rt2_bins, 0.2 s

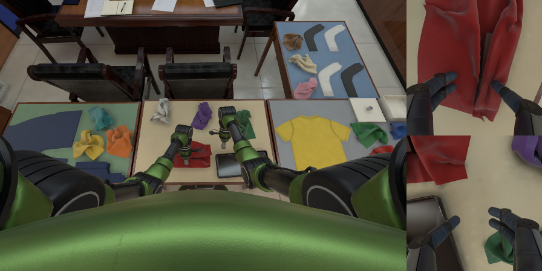R 431 -118 853, 5 0 -100, 100 0 5, 50, tips 0 -34 145, 12 33 147, -12 33 147. L 337 97 813, 0 0 -100, -100 0 0, 62, tips 0 41 145, 12 -39 147, -12 -39 147. Base. Head 0 69. Camera 89 0 1808, 36 0 -93, 0 -100 0

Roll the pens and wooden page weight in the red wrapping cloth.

0 128 128 128 128 128 128 153 128 128 128 128 128 128 128 128 128 131 128 127 128 128 128 129 128 128 128 128 128 128 128 128 128 128 128 128 128 128
